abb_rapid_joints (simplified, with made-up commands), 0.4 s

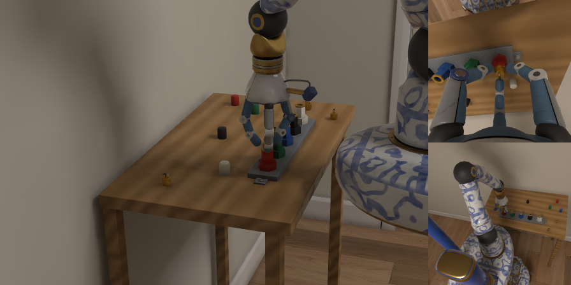R joints -42 19 -40 135 24 32 -68, 375 29 72, 1 0 -100, 63 78 0, 28, tips 0 -22 146, 19 11 147, -19 11 147. Torso joints 511. Base. Camera -12 1306 625, 34 -86 -38, -93 -35 -3
MoveAbsJ [-41.8,19.3,-40.2,135.3,24.0,31.6,-68.4], v10, fine, tool0;
g_MoveTo 27.7;
Set_thumb [0.0,-21.9,146.3];
Set_index [18.7,11.1,146.6];
Set_middle [-18.9,10.9,146.6];
Set_torso [511.3];
Set_base [0.0,0.0,0.0];

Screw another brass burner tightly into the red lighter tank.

MoveAbsJ [-38.7,18.6,-36.7,135.1,21.4,31.3,-78.9], v40, fine, tool0;
Set_thumb [0.0,-22.7,146.5];
Set_index [18.8,11.0,146.6];
Set_middle [-18.9,10.9,146.7];
Set_base [0.0,0.1,0.0];
